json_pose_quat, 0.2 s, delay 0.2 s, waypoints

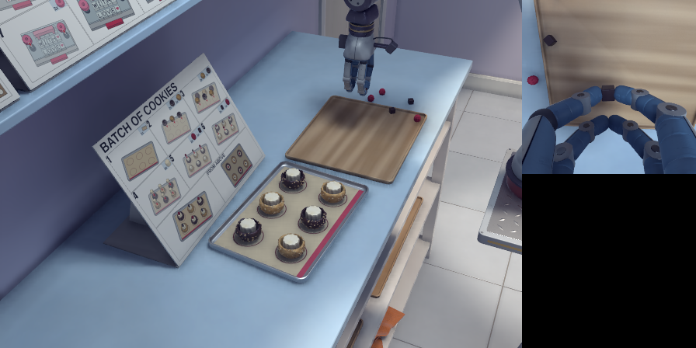R 771 -64 986, 1 0 -100, -8 100 -1, 10, tips 18 -13 146, 18 13 146, -18 5 147, -18 -7 147. Camera 328 1240 1743, 39 -69 -60, -88 -46 -5
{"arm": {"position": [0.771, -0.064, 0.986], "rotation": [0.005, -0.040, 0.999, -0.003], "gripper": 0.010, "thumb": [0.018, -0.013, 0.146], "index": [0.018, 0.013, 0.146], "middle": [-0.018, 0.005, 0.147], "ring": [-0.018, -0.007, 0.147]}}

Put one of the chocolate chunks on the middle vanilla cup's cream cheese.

{"arm": {"position": [0.787, 0.035, 0.986], "rotation": [0.003, -0.021, 1.000, -0.002], "gripper": 0.000, "thumb": [0.018, -0.009, 0.145], "index": [0.018, 0.006, 0.144], "middle": [-0.018, -0.002, 0.144], "ring": [-0.018, 0.001, 0.144]}}
